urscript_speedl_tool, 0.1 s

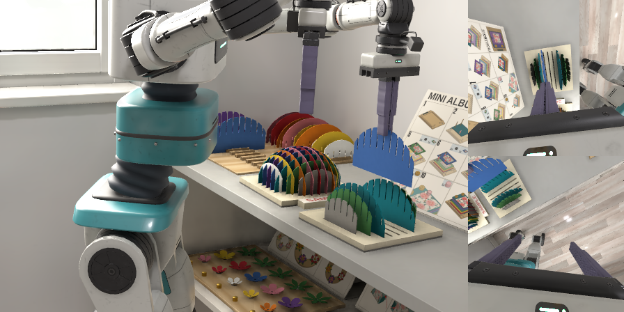R 144 247 1400, 0 100 0, -11 0 -99, 128. L 343 350 1655, 1 100 0, -86 1 -51, 1. Base. Camera 573, 1 25 97, 100 -4 0

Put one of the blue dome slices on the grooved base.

speedl(in_tool([0.000, 0.000, 0.000, 0.00, 0.00, 0.00]), a=5) # right
rq_move(0) # right
speedl(in_tool([0.016, -0.003, 0.047, -0.03, -0.10, 0.00]), a=5) # left
rq_move(255) # left
set_base([0.000, 0.000, 0.00])
